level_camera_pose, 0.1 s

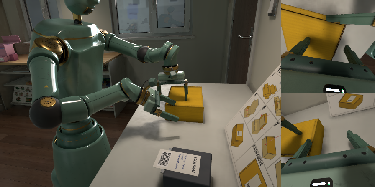R 109 357 698, 88 48 0, -6 11 -99, 110. L 126 359 826, 7 100 -2, -96 8 25, 106. Base. Camera 440, -2 37 93, 100 6 0
R527589425588548500494511401110 L532590457507600498404508525106 B500500500

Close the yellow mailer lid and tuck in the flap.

R526584421587549499496504400102 L532584457505600498403506525098
